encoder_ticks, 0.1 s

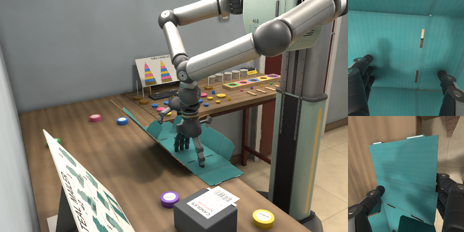R joints 78 40 -123 111 -35 -49 -36, 502 -180 13, 50 1 -86, -86 -1 -50, 84, tips 0 -51 145, 23 50 147, 0 51 146, -23 51 147. L joints 77 17 -106 74 -67 -7 58, 546 92 18, 0 0 -100, 0 100 0, 126, tips 0 73 145, 23 -70 146, 0 -71 146, -23 -71 147. Torso joints 832. Base. Camera 1042 947 566, -42 -83 -37, -88 47 -5
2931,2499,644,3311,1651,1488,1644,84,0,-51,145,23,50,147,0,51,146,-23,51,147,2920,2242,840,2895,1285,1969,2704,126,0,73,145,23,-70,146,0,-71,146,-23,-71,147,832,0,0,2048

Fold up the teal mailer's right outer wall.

2935,2500,650,3312,1641,1492,1650,84,0,-51,145,23,49,147,0,49,146,-23,49,147,2909,2237,832,2885,1296,1963,2698,111,0,67,146,23,-69,148,0,-70,147,-23,-71,147,831,0,0,2048
